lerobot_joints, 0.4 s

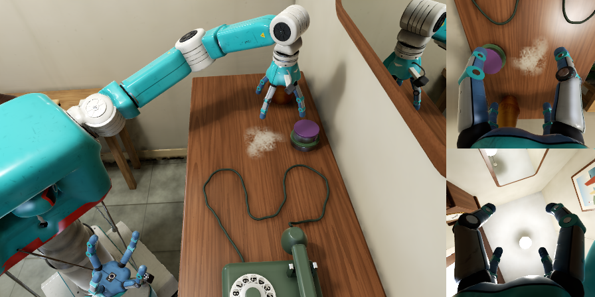R joints 30 -5 -39 86 -5 51 -23, 398 87 104, 11 45 88, -93 -27 26, 104, tips 0 -58 123, 59 0 124, 0 59 123, -58 0 123. L joints 79 100 -48 69 -83 115 -98, 398 629 164, -1 0 -100, -1 -100 0, 126, tips 0 73 123, 72 0 123, 0 -73 123, -73 0 123. Torso joints 257. Camera 742 74 688, -48 46 -74, 73 68 -5
{"right_j1.pos": 29.9, "right_j2.pos": -4.7, "right_j3.pos": -38.6, "right_j4.pos": 86.0, "right_j5.pos": -5.2, "right_j6.pos": 51.3, "right_j7.pos": -22.8, "right_grip.pos": 82, "right_thumb_x.pos": 0.0, "right_thumb_y.pos": -58.5, "right_thumb_z.pos": 123.3, "right_index_x.pos": 58.8, "right_index_y.pos": 0.0, "right_index_z.pos": 123.5, "right_middle_x.pos": 0.0, "right_middle_y.pos": 58.6, "right_middle_z.pos": 123.2, "right_ring_x.pos": -58.2, "right_ring_y.pos": 0.0, "right_ring_z.pos": 123.3, "left_j1.pos": 79.0, "left_j2.pos": 100.1, "left_j3.pos": -47.7, "left_j4.pos": 69.3, "left_j5.pos": -82.8, "left_j6.pos": 115.3, "left_j7.pos": -97.7, "left_grip.pos": 100, "left_thumb_x.pos": 0.0, "left_thumb_y.pos": 72.6, "left_thumb_z.pos": 123.5, "left_index_x.pos": 72.5, "left_index_y.pos": 0.0, "left_index_z.pos": 123.3, "left_middle_x.pos": 0.0, "left_middle_y.pos": -72.7, "left_middle_z.pos": 123.2, "left_ring_x.pos": -72.9, "left_ring_y.pos": 0.0, "left_ring_z.pos": 123.3, "t1.pos": 257.1}

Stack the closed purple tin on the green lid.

{"done": true}
